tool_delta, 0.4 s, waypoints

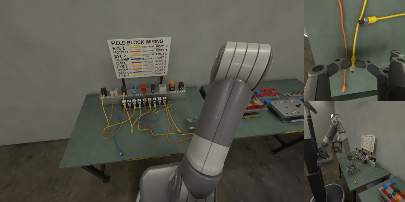R 319 784 414, 3 98 18, -14 -17 97, 5, tips 0 -19 157, 30 110 169, 0 10 160, -30 106 171. Base. Head -8 47. Camera 815, 0 73 68, 100 0 0

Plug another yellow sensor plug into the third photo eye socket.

R542521421487507472495t500514492i500495503m500478486r500493503 B500500500
